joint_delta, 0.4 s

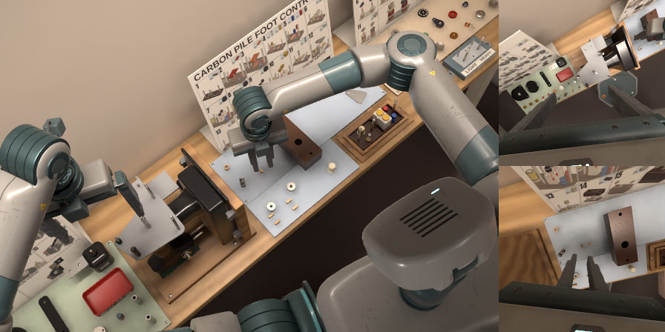R joints 87 3 -90 95 -93 91 -84, 517 111 83, -1 -1 -100, -6 -100 1, 26. L joints 162 74 -122 117 -55 115 -134, 361 451 400, 0 0 -100, 0 -100 0, 128. Torso joints 619. Base. Camera -54 238 1260, 44 -7 -90, -33 -94 -9

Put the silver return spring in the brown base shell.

R491423493423486492568500 L500499500500501499501500 B500500500
